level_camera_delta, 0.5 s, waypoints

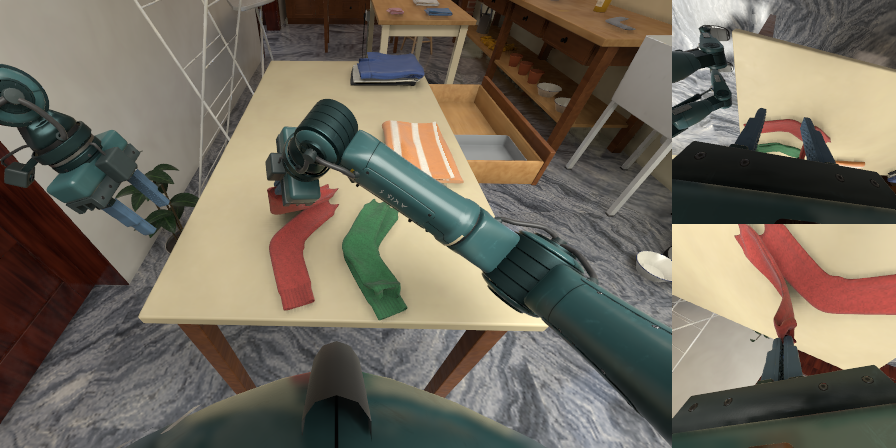R -100 341 426, -42 77 48, 13 57 -81, 3. L -297 332 347, 32 94 10, 1 -11 99, 49. Base. Head 0 46. Camera 639, 0 72 70, 100 0 0

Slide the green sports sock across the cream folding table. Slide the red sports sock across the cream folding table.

R522574401463502493498 L500500500 B500500500 E501500
